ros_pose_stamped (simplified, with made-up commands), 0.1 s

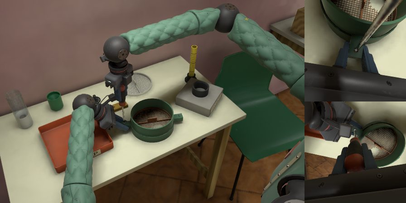R 773 69 201, 0 0 -100, 7 -100 0, 28. L 774 69 28, -48 -51 -71, -73 69 0, 26. Camera 190 665 940, 43 -59 -68, -81 -59 -1
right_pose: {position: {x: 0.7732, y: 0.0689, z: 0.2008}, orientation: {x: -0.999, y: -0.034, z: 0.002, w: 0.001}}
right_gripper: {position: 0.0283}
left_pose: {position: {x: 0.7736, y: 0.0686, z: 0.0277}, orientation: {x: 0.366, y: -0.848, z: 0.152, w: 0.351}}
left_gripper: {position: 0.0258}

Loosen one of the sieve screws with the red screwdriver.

right_pose: {position: {x: 0.7733, y: 0.0691, z: 0.2009}, orientation: {x: -0.977, y: 0.213, z: 0.002, w: 0.001}}
right_gripper: {position: 0.0000}
left_pose: {position: {x: 0.7738, y: 0.0684, z: 0.0282}, orientation: {x: 0.367, y: -0.848, z: 0.153, w: 0.350}}
left_gripper: {position: 0.0000}
